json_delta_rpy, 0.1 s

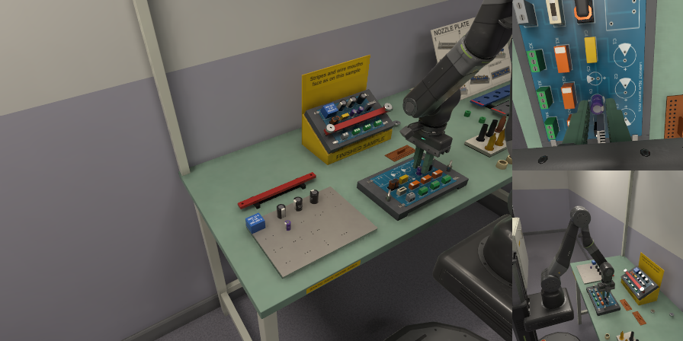R 405 -86 43, 0 0 -100, 100 -1 0, 19. Base. Camera -99 684 693, 72 -33 -61, -48 -88 -8

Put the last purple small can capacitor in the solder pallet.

{"arm": {"position": {"x": 0.5, "y": 18.5, "z": 5.3}, "rotation": {"roll": 0.0, "pitch": 0.1, "yaw": -2.0}, "grip": 0.28}}
